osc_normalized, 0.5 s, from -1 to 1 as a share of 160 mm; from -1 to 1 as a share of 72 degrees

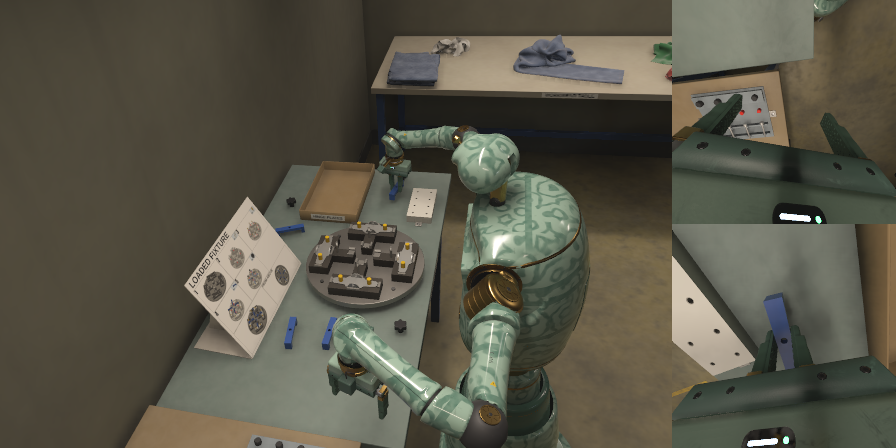R 445 -638 862, -1 -2 -100, 98 -21 -1, 20. L 341 450 1045, 0 0 -100, -94 34 0, 110. Base. Camera 105 1190 2126, 25 -76 -61, -97 -24 -9

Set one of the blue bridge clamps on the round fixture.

[0.066, 0.631, 0.330, 0.005, -0.002, 0.045, 1.00, 0.000, 0.000, 0.000, 0.000, 0.000, 0.000, -1.00, 0.000, 0.000, 0.000]
